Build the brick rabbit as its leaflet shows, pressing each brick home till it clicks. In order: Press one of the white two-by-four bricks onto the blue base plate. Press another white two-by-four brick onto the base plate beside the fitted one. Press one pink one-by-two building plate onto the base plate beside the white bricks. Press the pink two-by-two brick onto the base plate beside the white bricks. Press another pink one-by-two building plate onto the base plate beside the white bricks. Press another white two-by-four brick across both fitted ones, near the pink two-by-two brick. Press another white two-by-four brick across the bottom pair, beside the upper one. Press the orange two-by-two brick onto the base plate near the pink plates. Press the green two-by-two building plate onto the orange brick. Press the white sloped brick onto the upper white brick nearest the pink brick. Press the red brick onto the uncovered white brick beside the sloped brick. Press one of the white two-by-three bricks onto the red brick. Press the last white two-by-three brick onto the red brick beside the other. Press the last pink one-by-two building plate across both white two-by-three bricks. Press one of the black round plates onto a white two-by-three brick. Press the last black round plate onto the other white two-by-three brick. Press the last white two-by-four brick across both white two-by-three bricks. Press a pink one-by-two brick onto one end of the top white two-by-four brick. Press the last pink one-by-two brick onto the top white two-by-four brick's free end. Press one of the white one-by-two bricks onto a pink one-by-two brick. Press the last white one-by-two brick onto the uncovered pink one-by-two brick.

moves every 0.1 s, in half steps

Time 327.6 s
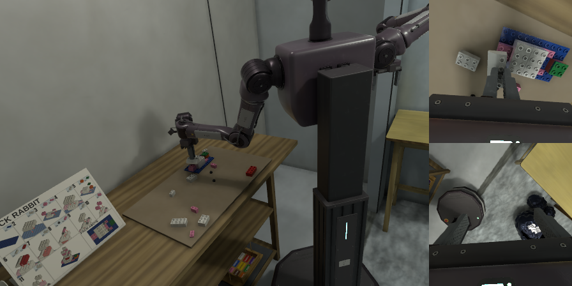C527 R693646618500600500599500516110e707551549 L443695593500600499537501593009e507646543

L506504554502528499500
L503506531503518501500
L503502516503510501500
L502500504
hold
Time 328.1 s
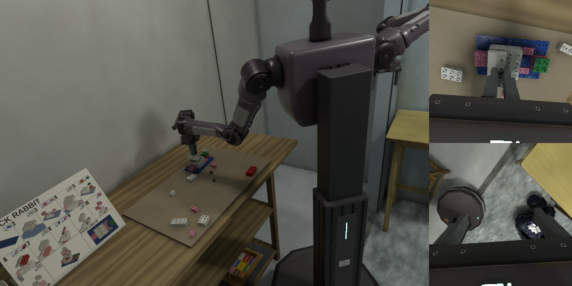C527 R693646618500600500599500516110e707551549 L444696602500600500552500586009e503644544

L499500498
hold
hold
L499506498
L499512498
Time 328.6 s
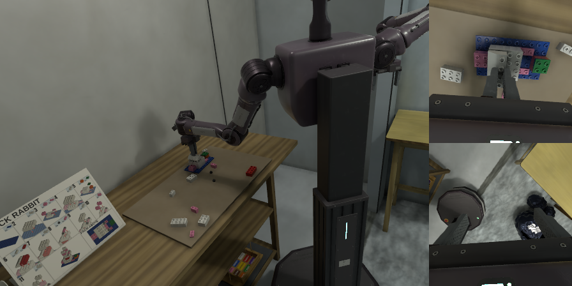C527 R693646618500600500599500516110e707551549 L444697602500600500551500586009e502644544

L499512498
L499506498
hold
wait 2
L501500497
hold
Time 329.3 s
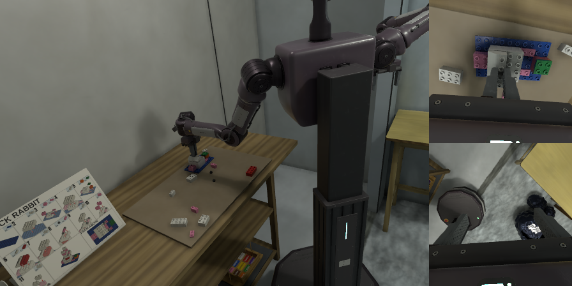C527 R693646618500600500599500516110e707551549 L444698602500600500551500586009e501644543

L501504497
L501516497
L501532497
L500542496
L500546496
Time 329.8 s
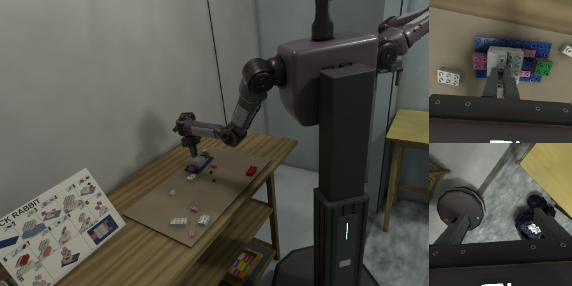C527 R694647617499600500599501516110e707551549 L444699602498600501551500586009e499644541

L501548497
hold
hold
hold
L501522497498500496511
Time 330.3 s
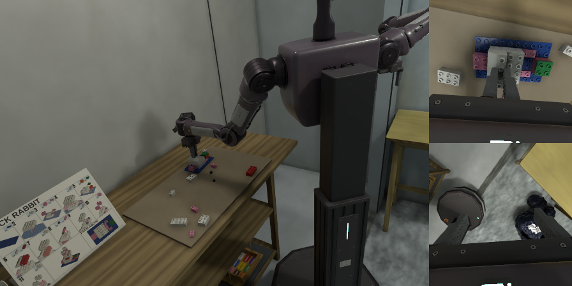C527 R694647617500600500599500516110e707551550 L444699602499600501551500586009e498643541

L501504497
L501498497
hold
L501498497501500502500
hold
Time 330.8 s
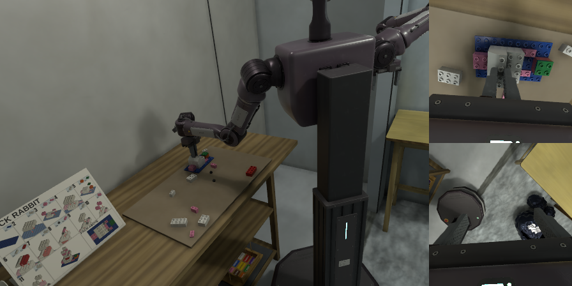C527 R693646618500600500599500516110e707551549 L444699602500600500551500586018e500644543

hold
hold
hold
L499478498
L505460496
